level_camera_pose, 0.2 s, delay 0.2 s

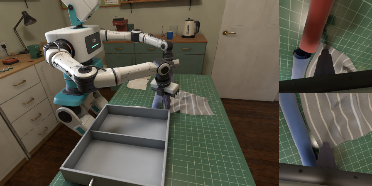R 127 480 671, 18 96 21, 75 0 -66, 0. L 184 478 902, 9 94 -33, 96 0 26, 0. Base. Camera 508, -3 50 87, 100 5 0
R532620418518596521575500434000 L546620476509594467596500526000 B500500500

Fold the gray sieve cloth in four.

R534619418512596525590500456042 L549619474502595467600500507036
